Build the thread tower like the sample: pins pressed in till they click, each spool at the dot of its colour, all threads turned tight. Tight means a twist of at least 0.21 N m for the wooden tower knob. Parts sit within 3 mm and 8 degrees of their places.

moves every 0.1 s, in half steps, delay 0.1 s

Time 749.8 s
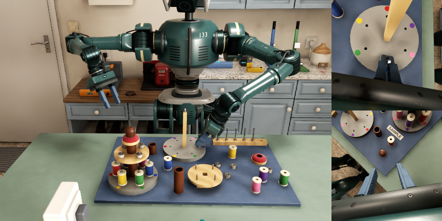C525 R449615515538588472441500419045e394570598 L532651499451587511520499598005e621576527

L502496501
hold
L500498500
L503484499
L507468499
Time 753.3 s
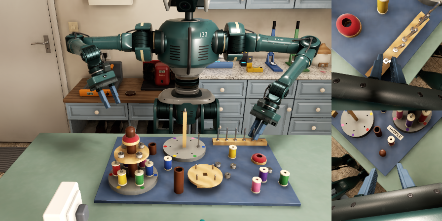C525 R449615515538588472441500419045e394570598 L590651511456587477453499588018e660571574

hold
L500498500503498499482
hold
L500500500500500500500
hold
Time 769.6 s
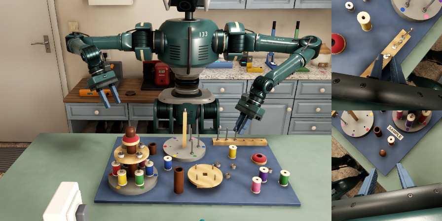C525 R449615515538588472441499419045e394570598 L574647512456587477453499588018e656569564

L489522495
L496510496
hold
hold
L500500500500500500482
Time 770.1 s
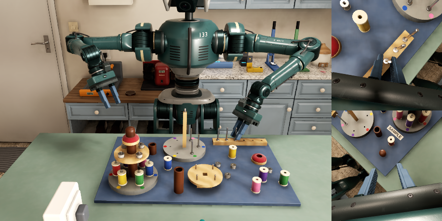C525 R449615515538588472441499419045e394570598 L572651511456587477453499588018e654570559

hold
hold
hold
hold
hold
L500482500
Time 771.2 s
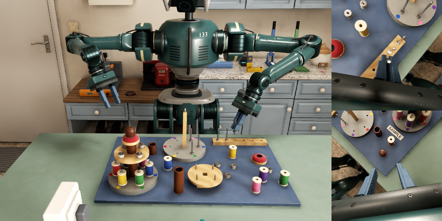C525 R449615515538588472441499419045e394570598 L570640514456587477452499588005e655568561

L431464553e480486463
L417476546e461484434
L405490529
L399502514
L396512502
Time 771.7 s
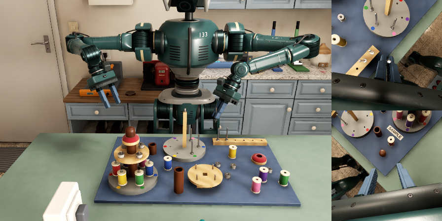C525 R449615515538588472441499419045e394570598 L550634524457587477453500588005e647565549

L397516491e399514412
L402520480e402516427
L406522473e405518439
L413524463e413518455
L423526457
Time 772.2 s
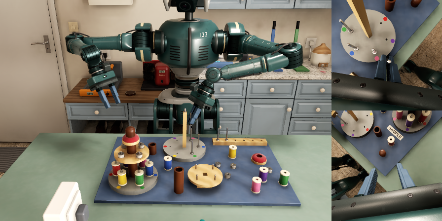C525 R449615515538588472441499419045e394570598 L524639520457587477453499588005e622569527

L441526457
L461526465
L482524478
L494524490
L499514497
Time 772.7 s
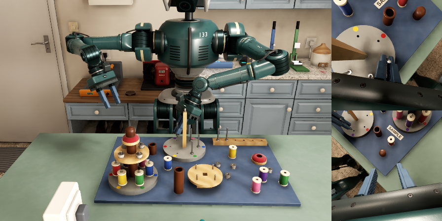C525 R449615515538588472441499419045e394570598 L512645511457587477453500588005e608574521

hold
hold
L500502500
L500506500
L500512500
L501514498
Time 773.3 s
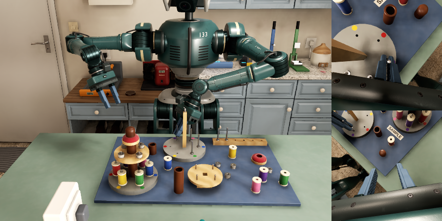C525 R449615515538588472441499419045e394570598 L512648511457587477453500588005e607576521

L502520501
L504524502501500498500
L505528503502500496500
L509532504503500495500
L509528504
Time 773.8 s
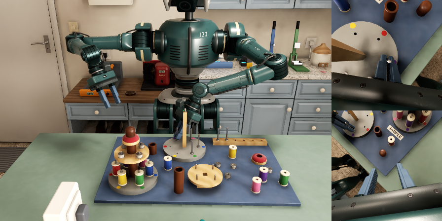C525 R449615515538588472441499419045e394570598 L512651511456587477453500588005e607578522

L509522504
L505510503e495494497
L502498501501500498500e495490497
L500494500
hold
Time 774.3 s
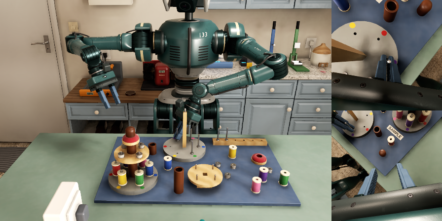C525 R449615515538588472441499419045e394570598 L512651511456587477453500588005e607578521

hold
hold
L500494500500500500513
hold
hold
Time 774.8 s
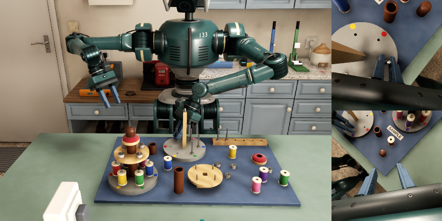C525 R449615515538588472441499419045e394570598 L512650511457587477453500588015e606577521

hold
L502500501
L504484502
L507464504
L514440507
Re500498500 L522424513e531448509
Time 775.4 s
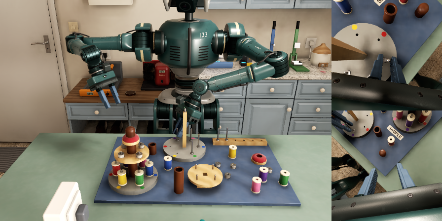C525 R449615515538588472441499419045e394570598 L513646512457587477453500588018e608575522

L538416519500498500500e546444516
L552418521500496500500e559446525
L570432521500494500500e575454537
L583444517500492500500e581464549
L592462512500492500500e590480561
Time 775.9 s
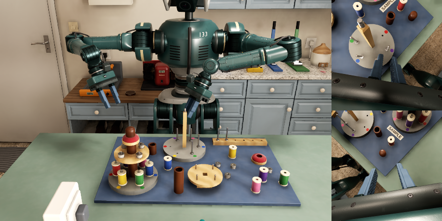C525 R449615515538588472441499419045e394570598 L524626516457587475450500587018e621562527

L598478509500492500500e596494572
L603502504503490499500e594510580
L600520501503490499500e583520584
L597536497500492500500e573526588
L591546496500492500500
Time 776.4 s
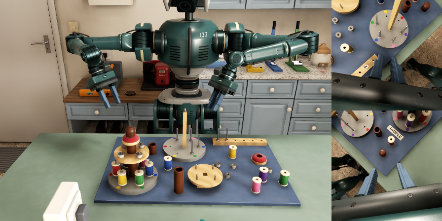C525 R449615515538588472441499419045e394570598 L550622518459587473443499582018e645561547

L579554495500492500500
L563556491501494498500
L535554488501496498500
L512550486
L497540487500498500500
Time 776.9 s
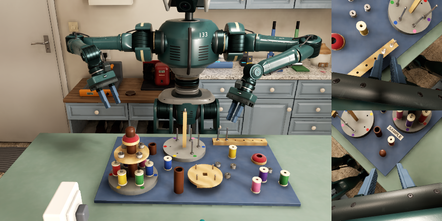C525 R449615515538588472441499419045e394570598 L568635517460587470439499579018e656568562

L493526492
L494512495
hold
hold
hold
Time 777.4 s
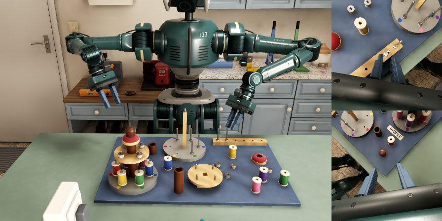C525 R449615515538588472441499419045e394570598 L567642515461587470438499579018e654571559

L490518493
L482536487e478508464
L481542484
L485534486
L490522493
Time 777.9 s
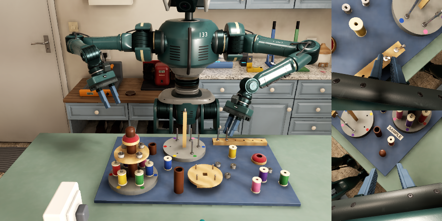C525 R449615515538588472441499419045e394570598 L564648512461587470438499579018e651572554

L495510497
L498504499
hold
L500500500
L500500500500500500482
hold
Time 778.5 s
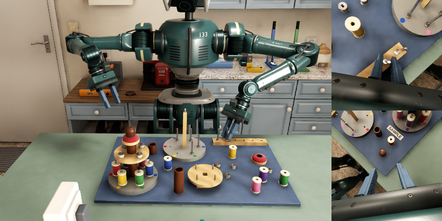C525 R449615515538588472441499419045e394570598 L563651511461587470438499579018e649574552

hold
hold
hold
hold
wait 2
L500482500
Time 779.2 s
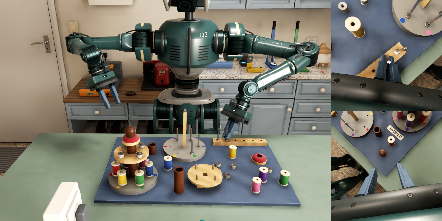C525 R449615515538588472441499419045e394570598 L563651511461587470438499579005e649574552

L500462500
L498436499498496499500
L492418498498490499500
L474414498500482500500e488462483
L453420499500476500500
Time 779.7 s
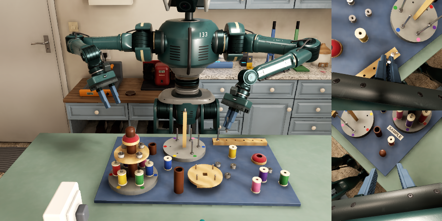C525 R449615515538588472441499419045e394570598 L562636511463587467434500575005e651570553

L433428500500470500500
L423438502500466500500
L414450506500466500500e402464413
L408460510500464500500
L403478514500462500500
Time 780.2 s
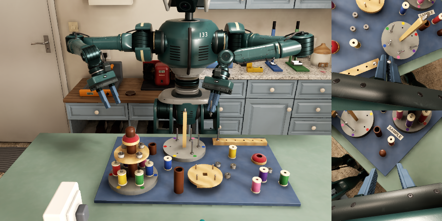C525 R449615515538588472441499419045e394570598 L543620512474587458416501554005e635560536

L405498515500464500500
L411522503499466502500
L419540488499466502500e379522464
L429556471501466503500e393534478
L436566459500468500500e404542486
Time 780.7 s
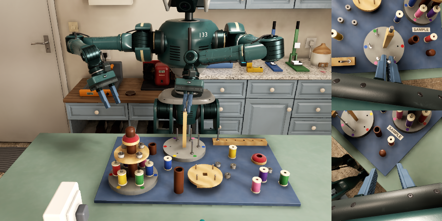C525 R449615515538588472441499419045e394570598 L520624512489587451403501524005e600560520

L445572453500470500500e423548493
Re500504500 L453572452499476502500e434548498
L463566457499486502500
L472554466
L486542479
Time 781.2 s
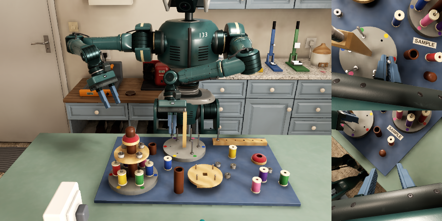C525 R449615515538588472441499419045e394570598 L507641500500587450400501503005e580572518

L496530491
L500514496
hold
L500500500
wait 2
L502504501
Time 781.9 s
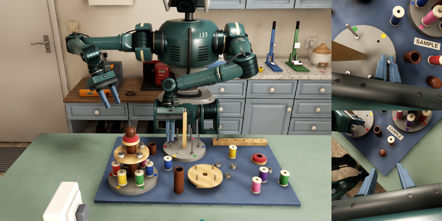C525 R449615515538588472441499419045e394570598 L506646498499587450400501503005e577576519

L502508501
L500512500
L500514500
L500520500
L501524503503500499500
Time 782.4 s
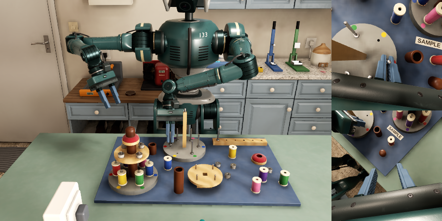C525 R449615515538588472441499419045e394570598 L506649498499587450400501503005e577577519

L501530507504500500500
L502534510507500499500
L502532510
L500524509
L500510504504500500500
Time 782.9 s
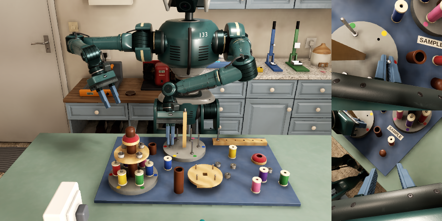C525 R449615515538588472441499419045e394570598 L506651498499586450400501503005e577579519

L502498501503500499500
L500496500
L500494500500500500500
hold
hold
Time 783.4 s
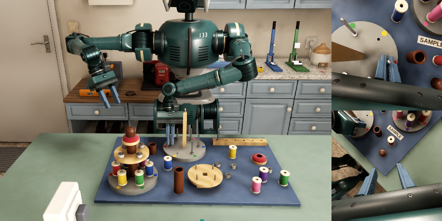C525 R449615515538588472441499419045e394570598 L506651498499587450400501503005e577579519

L500494500500500500513
hold
L501498503
hold
L502500501
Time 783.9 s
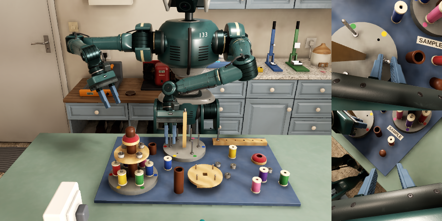C525 R449615515538588472441499419045e394570598 L506650498499587450400501503018e577578519

L501482503500504500500
L501462507500508500500
L500436513500514500500e518456496
L501414521500520500500e525442495
L505402522500526500500e537434498
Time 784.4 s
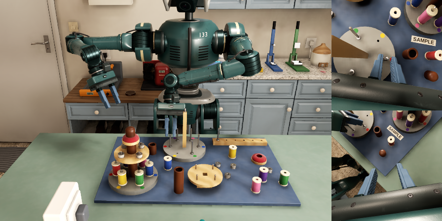C525 R449615515538588472441499419045e394570598 L506640500495587451401501511018e579574518

L509398522500530500500
L519394516500534500500
L528396512500534500500
L538402505500534500500
L547406501501534498500
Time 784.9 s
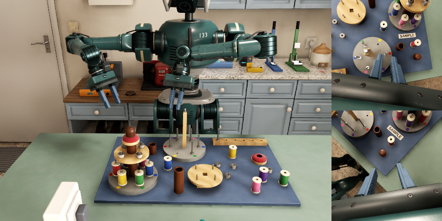C525 R449615515538588472441499419045e394570598 L511613505481587454408500538018e593557519

L556412499501534498500
L562420502500534500500
L565442508500530500500e589486536
L564470514500528500500e584498537
L567506522500528500500
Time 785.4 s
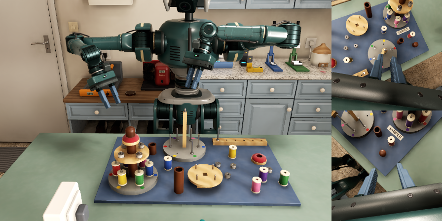C525 R449615515538588472441499419045e394570598 L526593506469587462423500564018e616550527

L572536529500528500500
L572560529501528498500
L572572527501530498500
L570580521500530500500
L570582517500528500500
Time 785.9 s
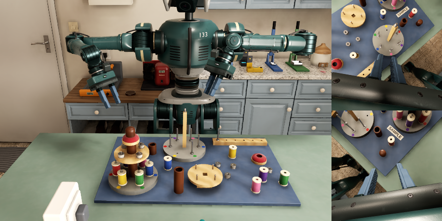C525 R449615515538588472441499419045e394570598 L545606513460587472443500582018e638560540

L567584513500518500500
L562588511501510498500e548534564
L549588504e530526546
L536586500
L513576493
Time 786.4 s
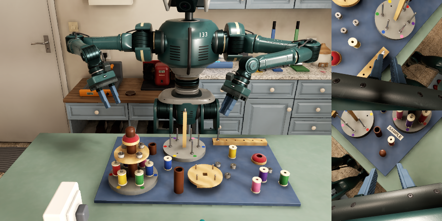C525 R449615515538588472441499419045e394570598 L560628516456587477453500588018e653571556

L495566488
L485546490
L486530493
L493514496
hold
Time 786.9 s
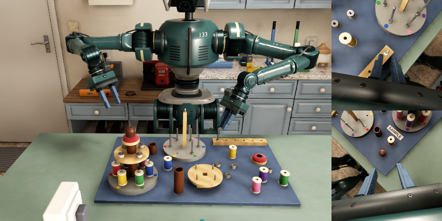C525 R449615515538588472441499419045e394570598 L558642514457587477453500588018e651578554

hold
L489518495
L479536488499500502500
L478542487
L483534489e480510477
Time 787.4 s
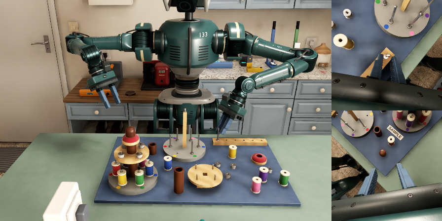C525 R449615515538588472441499419045e394570598 L556647513456587477453500588018e649580552

L489522495e487506485
L495510497
L498504499
hold
hold
L500500500500500500482
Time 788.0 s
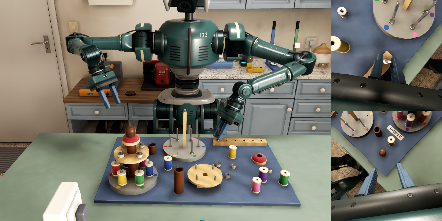C525 R449615515538588472441499419045e394570598 L554651512456587477453500588018e646582549

hold
hold
hold
hold
hold
L500480500
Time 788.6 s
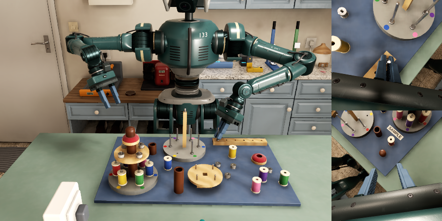C525 R449615515538588472441499419045e394570598 L554651512456587477453500588005e646582549

L500460500500504500500
L496442494500512500500
L492434485502520501500
L481436462501528498500
L470446443500534500500
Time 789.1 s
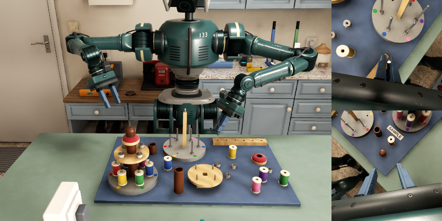C525 R449615515538588472441499419045e394570598 L553640510454587480460499592005e647577548

L459460430500538500500
L453472428500538500500
L445484430500540500500
L444494434499540502500
L438506440499538502500
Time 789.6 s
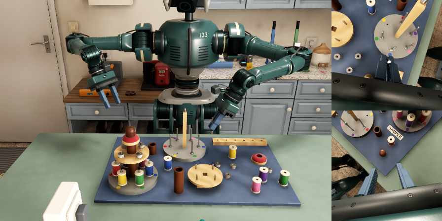C525 R449615515538588472441499419045e394570598 L543630493451587497492499600005e633575534

L434514445498538499500
L429520454498538499500
L425528467497538501500
L426538492497536501500
L432544515498534499500
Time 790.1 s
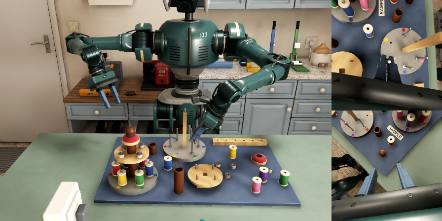C525 R449615515538588472441499419045e394570598 L525634480452587515528499596005e607580522

L447544534500530500500
L460542540500526500500
L478534531500518500500
L489524517500510500500
L497514505
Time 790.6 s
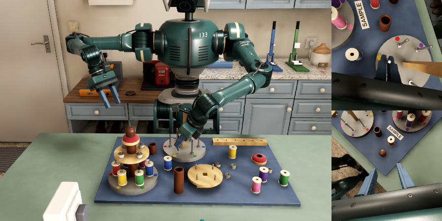C525 R449615515538588472441499419045e394570598 L511645487457587526551499586005e592586520

hold
L500500500
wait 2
L500504500
L500508500
L502512501
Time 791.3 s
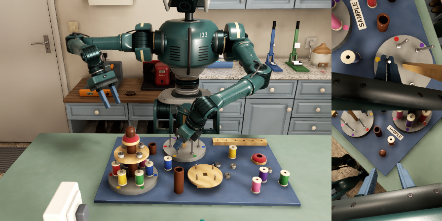C525 R449615515538588472441499419045e394570598 L511647488458587527552499585005e591587520

L502514501
L502520501498500499500
L503524499
L506530496497500496500
L507532495
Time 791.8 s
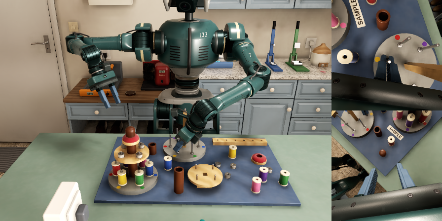C525 R449615515538588472441499419045e394570598 L511650488458587527553500585005e591589521

L507530495498500495500
L507524495
L504510497499500497500
L500498500500498500500e505492498
L500496500e505490498
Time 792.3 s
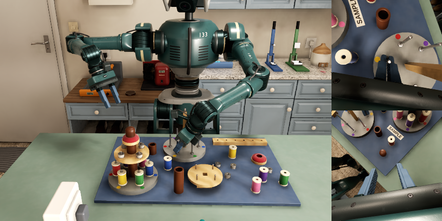C525 R449615515538588472441499419045e394570598 L511651488458587527553499585005e590590521

L500494500
hold
hold
L500494500500500500513
hold
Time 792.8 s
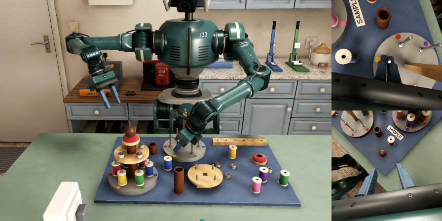C525 R449615515538588472441499419045e394570598 L511651488458587526552499585005e591588521

hold
hold
hold
L503490499
L507476495
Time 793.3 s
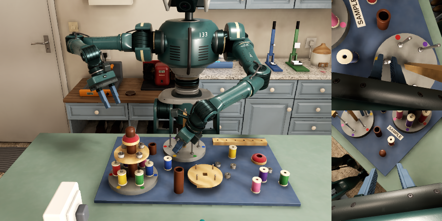C525 R449615515538588472441499419045e394570598 L511650488458587526552499585018e591588521

L520460483
L532454471500500500525
L535460461500490500500
L528472458500480500500
L506488461500470500500
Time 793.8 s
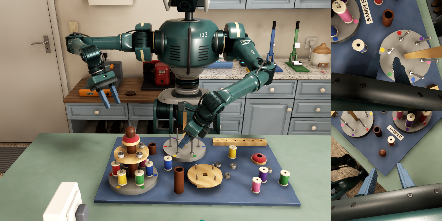C525 R449615515538588472441499419045e394570598 L517640482457587524548500588035e594583520

L485500463500464500500
L471506468500462500500
L466508470500462500500
L463508471500462500500
L465510471500464500500
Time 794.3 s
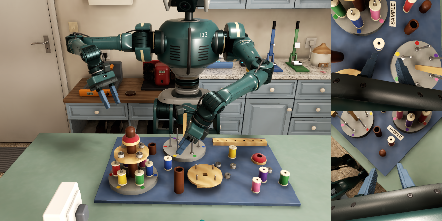C525 R449615515538588472441499419045e394570598 L512641473451587509518499598043e593583520

L470512479500476500500
L479514489498490499500
L490512497
L497506501500500500500
hold
